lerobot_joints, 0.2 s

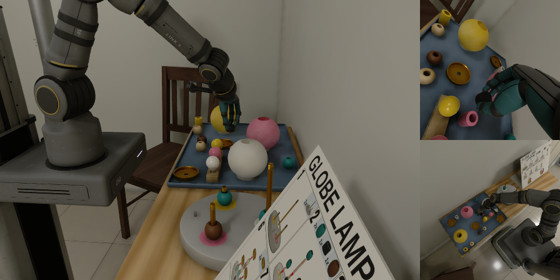R joints 14 18 32 118 43 28 -86, 430 196 111, 0 0 -100, 41 91 0, 19, tips 12 22 104, 19 53 105, 4 54 105. Torso joints 505. Base. Camera 479 -659 410, -12 92 -38, 99 12 -3
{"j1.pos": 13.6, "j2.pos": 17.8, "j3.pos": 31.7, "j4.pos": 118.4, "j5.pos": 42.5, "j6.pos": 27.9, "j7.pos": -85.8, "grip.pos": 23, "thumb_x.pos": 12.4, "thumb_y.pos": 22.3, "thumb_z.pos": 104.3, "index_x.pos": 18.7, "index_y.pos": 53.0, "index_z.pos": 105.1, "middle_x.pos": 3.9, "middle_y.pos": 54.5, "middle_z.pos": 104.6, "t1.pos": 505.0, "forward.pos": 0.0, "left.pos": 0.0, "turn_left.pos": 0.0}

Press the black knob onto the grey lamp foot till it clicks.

{"j1.pos": 21.0, "j2.pos": 8.3, "j3.pos": 29.9, "j4.pos": 123.3, "j5.pos": 46.3, "j6.pos": 34.8, "j7.pos": -88.3, "grip.pos": 5, "thumb_x.pos": 13.8, "thumb_y.pos": 37.4, "thumb_z.pos": 99.8, "index_x.pos": 17.6, "index_y.pos": 42.2, "index_z.pos": 101.4, "middle_x.pos": 4.1, "middle_y.pos": 49.4, "middle_z.pos": 102.8, "t1.pos": 504.9, "forward.pos": 0.0, "left.pos": -0.1, "turn_left.pos": 0.0}
